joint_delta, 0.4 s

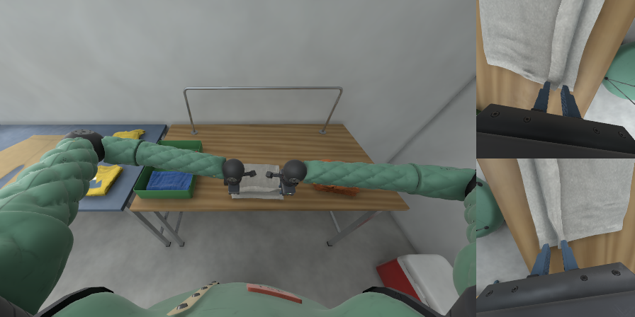R joints 64 57 -95 129 -132 75 -12, 573 -216 54, 23 0 -97, 97 1 23, 22. L joints 74 33 -105 122 -129 79 7, 581 17 52, 23 0 -97, -97 0 -23, 22. Torso joints 769. Base. Head 0 46. Camera 143 -2 729, 69 0 -72, 0 -100 0

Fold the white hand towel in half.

R535486507466624522453500 L514501528465623496437500 B500500500
